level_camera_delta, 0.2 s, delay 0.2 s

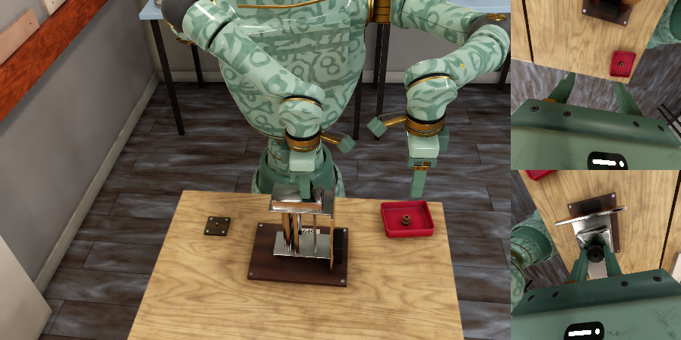R 37 724 737, 1 100 0, -14 0 -99, 28. L 247 679 699, 0 100 -1, 16 1 99, 72. Camera 955, -6 67 74, 100 10 0

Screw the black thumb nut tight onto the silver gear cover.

R500500498499480499511 L500500500
